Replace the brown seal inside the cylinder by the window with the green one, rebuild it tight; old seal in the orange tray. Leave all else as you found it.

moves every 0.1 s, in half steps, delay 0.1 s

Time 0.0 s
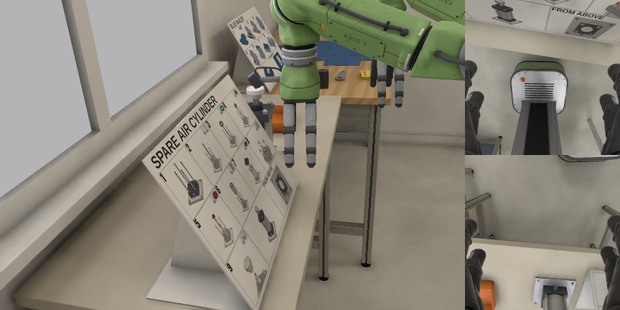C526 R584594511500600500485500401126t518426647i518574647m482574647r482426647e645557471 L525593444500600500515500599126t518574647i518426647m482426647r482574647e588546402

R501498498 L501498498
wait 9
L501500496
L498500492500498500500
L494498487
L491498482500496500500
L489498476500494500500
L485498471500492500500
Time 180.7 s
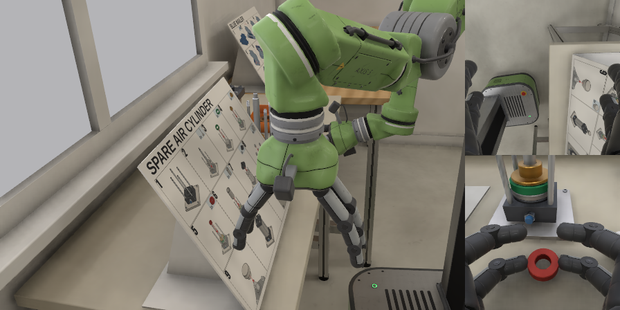C526 R532629513408534518519500598026t518479630i518521630m482523631r482477632e618571564 L515593370500600500405500532126t518574647i518426647m482426647r482574647e567547425

R478400502500502500500r500504498
R471400502501504502500m500495498
R468400503501504502500
R466402504501504502500r500504498
R462404505501504502500m500495498r500505498
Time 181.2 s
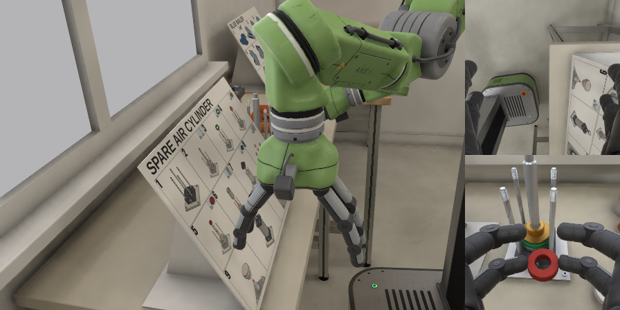C526 R526605514408535519521500598026t518479630i518521630m482523631r482477631e620567568 L515593370500600500405500532126t518574647i518426647m482426647r482574647e567547425

R454408505501504502500
R439426505501506502500m500494498r500505498
R424444505501508502500
R429466506500508500500r500506498
R443484506500506500500
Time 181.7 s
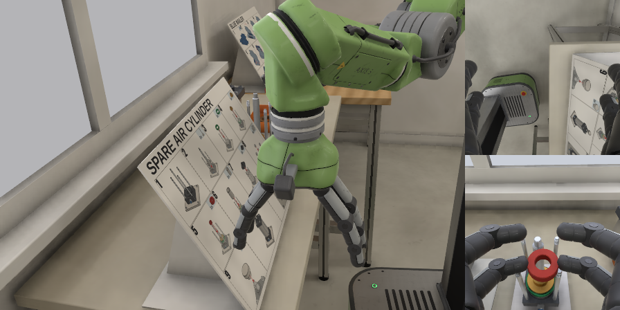C526 R511584515409534524525500597026t518479630i518521630m482522631r482477631e616565560 L515593370500600500405500532126t518574647i518426647m482426647r482574647e567547425

R470496504
Rm500494497
Rm500493497
R504498501r500507497
hold
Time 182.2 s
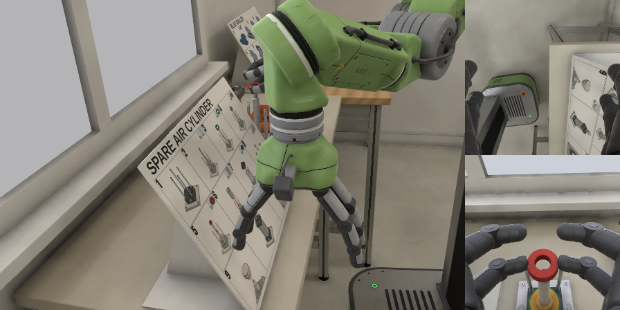C526 R503582515410534526528500596026t518479630i518521630m482522631r482478631e612565556 L515593370500600500405500532126t518574647i518426647m482426647r482574647e567547425

hold
R501520502
R501538502498500501500
R503540503m500493497r500507497
R503532503
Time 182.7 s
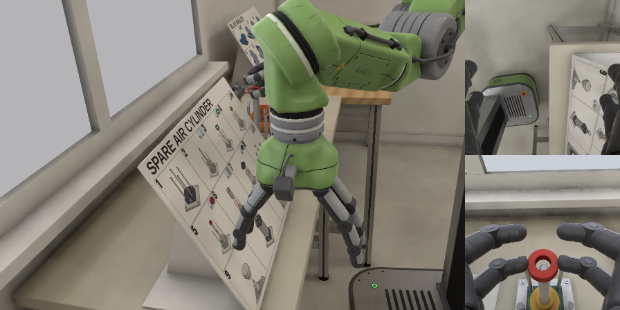C526 R503586515410534526528500596026t518479630i518521630m482522631r482478631e612566556 L514593370500600500405500532126t518574647i518426647m482426647r482574647e567547425

R502542501r500508497
R502560501m500492497
R502576501r500508498
R502582501
R502576501m500491497
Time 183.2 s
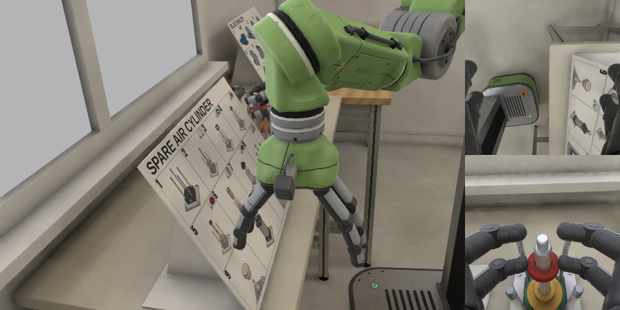C526 R503600515410534526528500596026t518479630i518521630m482522631r482478630e612568555 L515593370500600500405500532126t518574647i518426647m482426647r482574647e567547425

R502562501
R502538501r500509497
R502518501t500497500i500504500m500494497r500505497
R501506502t500491501i500509501m500500498r500499498
Rt500491501i500509500m500503497r500497498
